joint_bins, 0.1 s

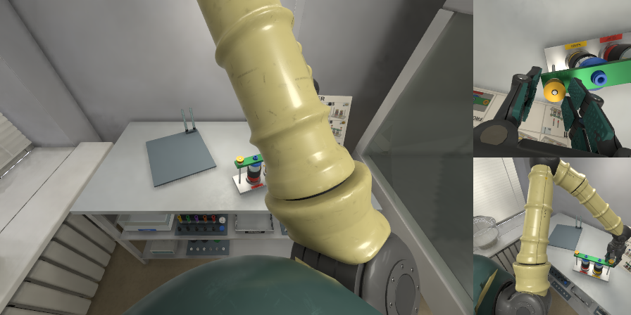R joints 136 1 -56 126 59 -42 127, 433 -598 188, 0 0 -100, 71 71 0, 41. Torso joints 705. Head -39 45. Camera 113 -51 705, 55 -44 -71, -63 -78 0

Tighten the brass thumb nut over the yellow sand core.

135 133 133 128 117 135 96 93 128 128 128
